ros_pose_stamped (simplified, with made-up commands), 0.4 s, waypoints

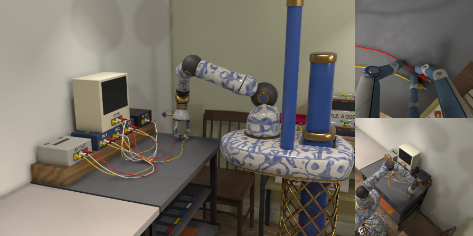R 528 -191 16, 2 17 -99, -8 -98 -17, 22, tips 0 -34 147, 10 6 146, -10 6 146. Base. Camera -210 1569 608, 38 -89 -25, -92 -39 -2
pose: {position: {x: 0.5280, y: -0.1906, z: 0.0158}, orientation: {x: -0.995, y: 0.041, z: -0.006, w: 0.086}}
gripper: {position: 0.0221}
thumb: {thumb_x: 0.0000, thumb_y: -0.0342, thumb_z: 0.1467}
index: {index_x: 0.0096, index_y: 0.0057, index_z: 0.1464}
middle: {middle_x: -0.0102, middle_y: 0.0057, middle_z: 0.1463}
base: {forward: 0.0000, left: 0.0000, turn_left: 0.000}

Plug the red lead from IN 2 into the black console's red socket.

pose: {position: {x: 0.5280, y: -0.1906, z: 0.0145}, orientation: {x: -0.995, y: 0.040, z: -0.006, w: 0.086}}
gripper: {position: 0.0022}
thumb: {thumb_x: 0.0000, thumb_y: -0.0343, thumb_z: 0.1469}
index: {index_x: -0.0018, index_y: -0.0004, index_z: 0.1394}
middle: {middle_x: 0.0020, middle_y: 0.0000, middle_z: 0.1392}
